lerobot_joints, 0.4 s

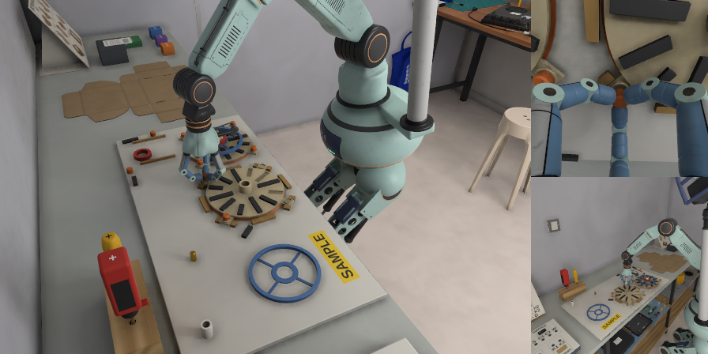R joints -19 34 94 -3 42 -50, 483 176 32, 0 2 -100, 33 94 1, 11, tips 0 -13 131, 12 7 131, -12 7 131. Torso joints 224. Base. Camera 603 1040 678, -25 -76 -60, -95 32 0
{"j1.pos": -18.7, "j2.pos": 34.1, "j3.pos": 94.0, "j4.pos": -3.4, "j5.pos": 42.4, "j6.pos": -49.6, "grip.pos": 8, "thumb_x.pos": 0.0, "thumb_y.pos": -12.9, "thumb_z.pos": 131.1, "index_x.pos": 11.9, "index_y.pos": 6.6, "index_z.pos": 131.3, "middle_x.pos": -11.7, "middle_y.pos": 6.8, "middle_z.pos": 131.5, "t1.pos": 223.9, "forward.pos": 0.0, "left.pos": 0.0, "turn_left.pos": 0.0}

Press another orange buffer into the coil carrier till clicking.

{"j1.pos": -18.6, "j2.pos": 35.2, "j3.pos": 94.1, "j4.pos": -3.3, "j5.pos": 41.1, "j6.pos": -49.7, "grip.pos": 0, "thumb_x.pos": 0.0, "thumb_y.pos": -4.3, "thumb_z.pos": 124.7, "index_x.pos": -1.1, "index_y.pos": -0.4, "index_z.pos": 121.3, "middle_x.pos": 1.3, "middle_y.pos": -0.6, "middle_z.pos": 121.5, "t1.pos": 223.9, "forward.pos": -0.1, "left.pos": 0.1, "turn_left.pos": 0.0}
